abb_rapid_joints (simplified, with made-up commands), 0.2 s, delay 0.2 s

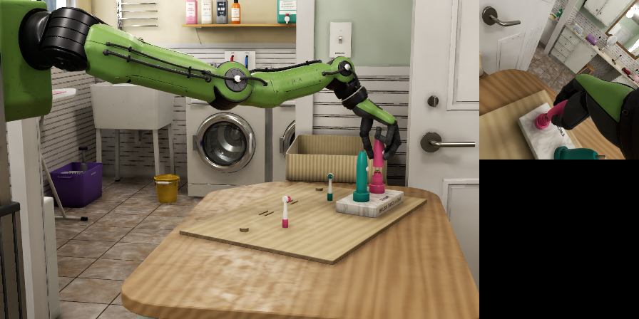R joints 59 43 34 -68 35, 580 -664 991, 0 -1 -100, 38 -93 1, 17, tips 14 30 124, 23 62 125, 6 62 126, -10 43 56. Torso joints 728. Base. Camera -1012 -1076 1292, 88 43 -19, 44 -90 -1
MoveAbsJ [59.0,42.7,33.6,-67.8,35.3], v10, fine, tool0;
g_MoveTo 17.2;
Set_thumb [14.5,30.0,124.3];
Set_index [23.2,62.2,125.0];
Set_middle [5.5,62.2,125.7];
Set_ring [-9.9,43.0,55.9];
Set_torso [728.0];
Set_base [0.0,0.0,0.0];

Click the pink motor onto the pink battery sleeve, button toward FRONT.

MoveAbsJ [58.5,42.6,33.6,-67.1,35.1], v20, fine, tool0;
g_MoveTo 2.2;
Set_thumb [17.6,56.0,115.2];
Set_index [21.3,49.5,120.3];
Set_middle [5.4,48.4,119.5];
Set_ring [-9.9,43.1,55.9];
